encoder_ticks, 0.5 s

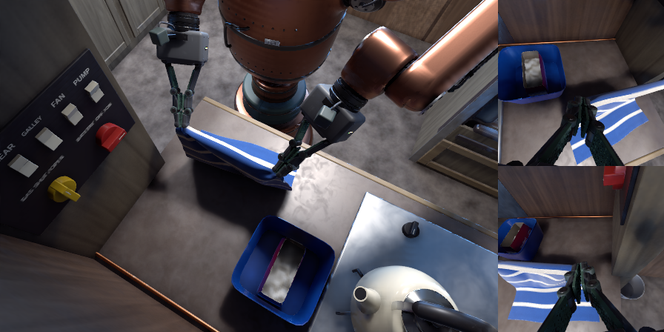R joints 97 48 -59 111 -114 82 63, 593 24 194, 64 24 -73, 36 -93 0, 2. L joints -17 134 18 109 -47 32 -6, 590 276 193, 55 -28 -79, -45 -90 0, 1. Torso joints 335. Camera 847 336 758, -36 -20 -91, -49 87 0
3149,2596,1376,3311,750,2984,2768,2,1856,3575,2257,3289,1509,2408,1974,1,335

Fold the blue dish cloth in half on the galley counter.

3121,2585,1344,3263,721,2934,2737,5,1730,3611,2307,3245,1548,2338,1923,0,334
